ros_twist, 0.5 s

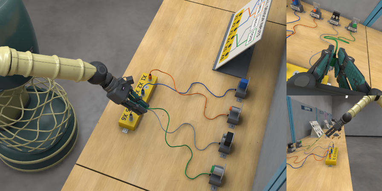R 840 -153 172, 75 6 -66, 9 -100 0, 13. Camera 1155 -893 1373, -22 54 -81, 92 39 0

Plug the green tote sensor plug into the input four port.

twist: {linear: {x: -0.071, y: 0.117, z: 0.003}, angular: {x: 0.06, y: -0.80, z: -0.07}}
gripper: {position: 0.000}
